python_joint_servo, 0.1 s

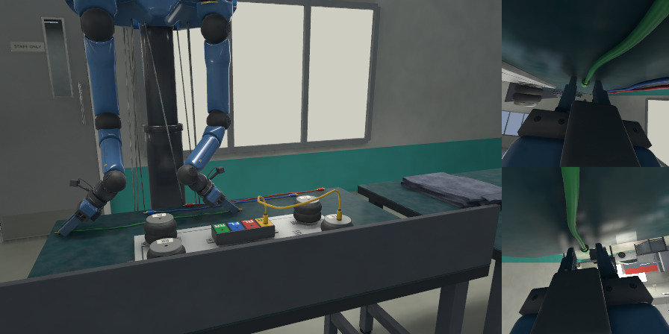R joints -5 -14 79 -51 -76 -68, 303 -365 19, 2 -75 -66, 100 2 0, 38. L joints -38 -6 72 -36 -99 -46, 293 216 19, -2 75 -66, -100 -2 1, 33. Torso joints 811. Base. Camera 1538 -99 499, -93 29 -24, 30 95 -1
right.servo_j([-0.083, -0.247, 1.382, -0.882, -1.332, -1.195])
right.gripper.move(0.038)
left.servo_j([-0.656, -0.104, 1.253, -0.632, -1.730, -0.810])
left.gripper.move(0.033)
torso.move(0.811)
base.move(0.000, 0.000, 0.000)

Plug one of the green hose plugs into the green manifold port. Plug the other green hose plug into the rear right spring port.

right.servo_j([-0.084, -0.247, 1.383, -0.882, -1.332, -1.196])
right.gripper.move(0.000)
left.gripper.move(0.000)
